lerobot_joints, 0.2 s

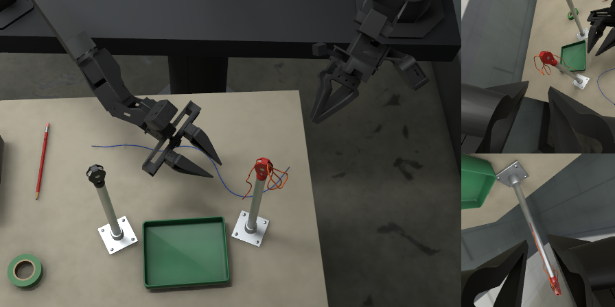R joints 42 43 77 -44 -23 45, 543 36 145, 52 83 -22, -83 55 12, 27. L joints 27 9 75 8 44 100, 554 195 358, 66 -45 -60, -66 3 -75, 27. Camera 1031 22 1178, -45 4 -89, 1 100 4
{"right_j1.pos": 41.8, "right_j2.pos": 42.7, "right_j3.pos": 77.4, "right_j4.pos": -44.3, "right_j5.pos": -23.0, "right_j6.pos": 45.1, "right_grip.pos": 41, "left_j1.pos": 27.0, "left_j2.pos": 8.9, "left_j3.pos": 74.6, "left_j4.pos": 8.3, "left_j5.pos": 44.1, "left_j6.pos": 99.9, "left_grip.pos": 41}

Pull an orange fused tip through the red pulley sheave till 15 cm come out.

{"right_j1.pos": 41.2, "right_j2.pos": 34.8, "right_j3.pos": 88.2, "right_j4.pos": -43.9, "right_j5.pos": -23.1, "right_j6.pos": 44.4, "right_grip.pos": 41, "left_j1.pos": 26.8, "left_j2.pos": 7.1, "left_j3.pos": 76.8, "left_j4.pos": 8.5, "left_j5.pos": 44.1, "left_j6.pos": 99.7, "left_grip.pos": 41}
